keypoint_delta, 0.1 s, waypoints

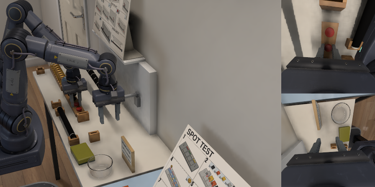R -128 774 1248, -1 100 0, -92 -1 -39, 50. L -324 925 1630, -1 100 0, -92 0 -39, 24. Base. Camera 954, -1 47 88, 100 2 0

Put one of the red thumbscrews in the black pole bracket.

R499500500502500500502500500 L499459500525500508480500489 B500500500
